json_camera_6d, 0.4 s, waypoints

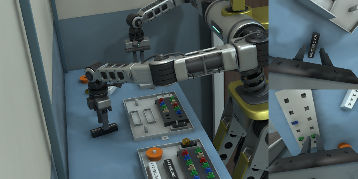R 23 -117 2068, 10 89 45, -98 16 -10, 18. L -114 124 1652, 10 88 46, 38 39 -84, 46. Base. Camera 897, -10 -88 -46
{"right": {"position": [0.023, -0.117, 2.068], "rotation": [0.156, 0.434, -0.887, -0.983, 0.158, -0.095], "gripper": 0.018}, "left": {"position": [-0.114, 0.124, 1.652], "rotation": [0.918, -0.257, 0.302, 0.385, 0.393, -0.835], "gripper": 0.046}, "base": [0.000, 0.000, 0.000]}

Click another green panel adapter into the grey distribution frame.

{"right": {"position": [0.024, -0.098, 2.082], "rotation": [0.158, 0.440, -0.884, -0.983, 0.156, -0.097], "gripper": 0.018}, "left": {"position": [-0.114, 0.124, 1.652], "rotation": [0.918, -0.257, 0.302, 0.385, 0.393, -0.835], "gripper": 0.046}, "base": [0.000, 0.000, 0.000]}
